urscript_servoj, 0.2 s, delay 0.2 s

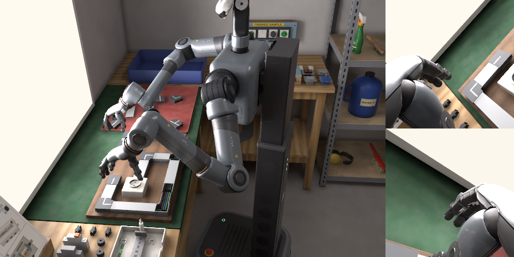R joints 77 24 -91 90 39 -69 96, 596 98 897, 2 0 -100, 100 4 2, 51, tips 17 13 124, 27 80 125, 6 80 124, -13 40 66. L joints -25 29 55 140 65 -98 -9, 300 503 1024, 0 0 -100, -100 0 0, 96, tips 17 13 122, 29 -106 123, 6 -107 125, -18 -107 121. Torso joints 674. Base. Camera -312 1342 1839, 33 -78 -54, -93 -37 -4
servoj([1.3519, 0.4261, -1.5967, 1.5766, 0.6780, -1.2005, 1.6748]) # right
rq_move(120) # right
set_thumb([0.017, 0.013, 0.124]) # right
set_index([0.027, 0.080, 0.125]) # right
set_middle([0.006, 0.080, 0.124]) # right
set_ring([-0.013, 0.040, 0.066]) # right
servoj([-0.4308, 0.5114, 0.9596, 2.4442, 1.1278, -1.7186, -0.1598]) # left
rq_move(0) # left
set_thumb([0.017, 0.013, 0.122]) # left
set_index([0.029, -0.106, 0.123]) # left
set_middle([0.006, -0.107, 0.125]) # left
set_ring([-0.018, -0.107, 0.121]) # left
set_torso([0.674])
set_base([0.000, 0.000, 0.0000])

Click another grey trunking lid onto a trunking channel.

servoj([1.3529, 0.4231, -1.5970, 1.5754, 0.6774, -1.2011, 1.6735]) # right
set_thumb([0.017, 0.012, 0.123]) # right
set_index([0.026, 0.080, 0.125]) # right
servoj([-0.4314, 0.5102, 0.9619, 2.4422, 1.1291, -1.7177, -0.1631]) # left
set_base([0.000, 0.000, -0.1276])
